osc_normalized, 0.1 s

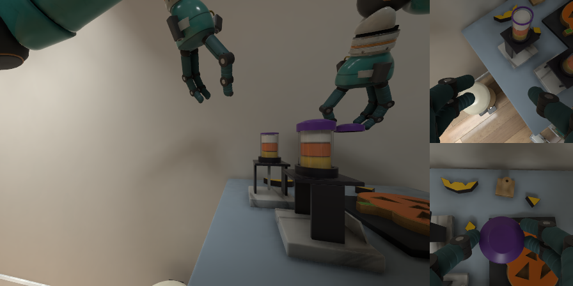R 521 -331 1009, 51 -21 -84, -21 -97 12, 47, tips 0 -33 146, 12 29 146, -12 33 147. L 488 -7 1071, 42 -35 -84, -76 -64 -12, 62, tips 0 40 146, 12 -39 146, -12 -39 147. Base. Head -1 0. Camera 183 -2 960, 100 -2 0, -2 -100 0

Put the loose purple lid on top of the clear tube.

[0.055, 0.129, 0.032, 0.000, -0.006, 0.089, 0.51, 0.000, 0.000, 0.000, 0.000, 0.000, 0.000, 0.000, 0.000, 0.000, 0.000, 0.000, 0.000, 0.000, 0.000, 0.000, 0.01, 0.000, 0.000, 0.000, 0.000, 0.000, 0.000, 0.000, 0.000, 0.000, 0.000, 0.000, 0.000, 0.000, 0.000]
